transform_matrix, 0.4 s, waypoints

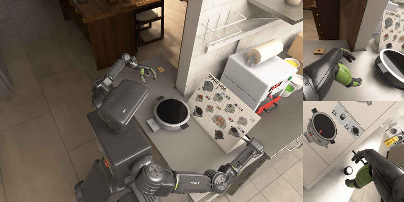R 697 -261 40, -1 1 -100, 96 27 -1, 63, tips 15 8 124, 23 86 125, 6 86 125, -10 40 66, -21 39 59. L 460 472 111, 0 -74 -67, -100 -1 1, 62, tips 15 -8 125, 23 -85 125, 6 -86 125, -10 -40 66, -22 -40 59. Base. Camera -133 -484 1205, 35 54 -76, 85 -52 2
right matrix: -0.269 0.963 -0.012 0.697 0.963 0.269 0.006 -0.261 0.009 -0.010 -1.000 0.040; gripper: 0.063; thumb: 0.015 0.008 0.124; index: 0.023 0.086 0.125; middle: 0.006 0.086 0.125; ring: -0.010 0.040 0.066; little: -0.021 0.039 0.059
left matrix: 0.011 -1.000 -0.002 0.460 -0.674 -0.006 -0.739 0.472 0.739 0.009 -0.674 0.111; gripper: 0.062; thumb: 0.015 -0.008 0.125; index: 0.023 -0.085 0.125; middle: 0.006 -0.086 0.125; ring: -0.010 -0.040 0.066; little: -0.022 -0.040 0.059
base: 0.000 0.000 0.000

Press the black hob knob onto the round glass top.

right matrix: -0.269 0.963 -0.008 0.696 0.963 0.269 0.007 -0.260 0.009 -0.005 -1.000 0.038; gripper: 0.059; thumb: 0.015 0.012 0.124; index: 0.023 0.082 0.125; middle: 0.006 0.082 0.125
left matrix: 0.011 -1.000 -0.001 0.460 -0.674 -0.007 -0.739 0.471 0.739 0.009 -0.674 0.111; middle: 0.006 -0.085 0.125; little: -0.021 -0.040 0.059
